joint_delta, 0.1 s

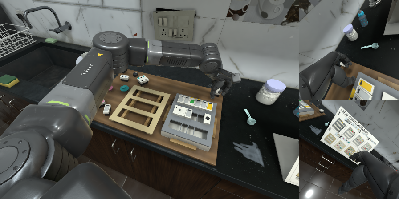R joints -32 69 69 120 91 -90 -1, 308 -465 225, 0 0 -100, 97 24 0, 96, tips 15 -12 123, 21 106 124, 4 106 125, -13 107 122, -28 104 102. L joints 94 32 -100 81 75 -49 34, 607 104 96, -1 -2 -100, -92 40 0, 38, tips 15 -20 125, 23 -74 126, 7 -73 125, -10 -40 66, -21 -39 59. Torso joints 305. Base. Head 38 44. Camera 71 49 537, 54 44 -72, 61 -79 -2

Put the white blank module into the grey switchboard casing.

R498497496501497505498500t500500500i500500500m500500500r500500500l500500500 L499404478360428439698501t500500500i500500500m500500500r500500499l500499499 T503 B500500500 E500500
